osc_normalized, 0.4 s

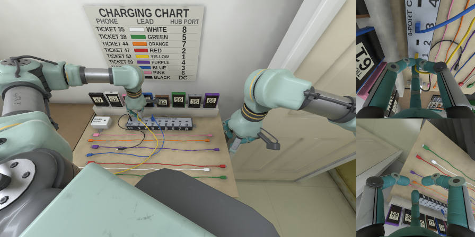R 403 -27 170, 0 1 -100, -43 90 1, 28, tips 0 -22 133, 19 11 132, -19 11 132. L 409 419 77, 1 15 -99, -54 -83 -13, 0, tips 0 8 146, 7 -4 147, -7 -5 147. Base. Head 27 50. Camera 93 36 597, 57 29 -77, 45 -89 0

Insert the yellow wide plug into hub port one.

[0.000, 0.000, 0.000, 0.000, 0.000, 0.000, 0.60, 0.000, 0.000, 0.000, 0.000, 0.000, 0.000, 0.000, 0.000, 0.000, 0.001, 0.000, -0.037, 0.000, 0.000, 0.000, 0.97, 0.000, 0.000, 0.000, 0.000, 0.000, 0.000, 0.000, 0.000, 0.000, 0.000, 0.000, 0.000, 0.000, 0.000]
